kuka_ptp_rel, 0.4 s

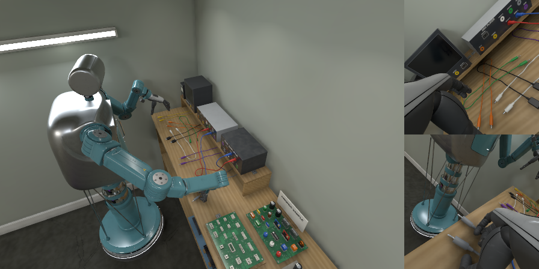R joints 66 53 -75 59 114 -90 -102, 423 -385 819, -20 -6 -98, -27 96 0, 26, tips 16 19 106, 16 78 108, 7 43 74. L joints 28 29 -10 141 27 -115 32, 415 240 986, 0 0 -100, -100 0 0, 96, tips 15 12 123, 21 -106 124, 4 -106 125. Torso joints 306. Base. Camera 220 -1002 1743, 29 73 -62, 92 -40 -4

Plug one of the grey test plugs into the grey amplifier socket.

R: PTP_REL {A1 0.92, A2 1.97, A3 -2.88, A4 2.79, A5 1.89, A6 1.69, A7 0.30}
R: GRIP(24.7)
R: SET_index({index_x 0.0, index_y -1.1, index_z -0.6})
L: PTP_REL {A1 0.14, A2 -0.02, A3 0.02, A4 0.05, A5 0.07, A6 -0.16, A7 0.03}
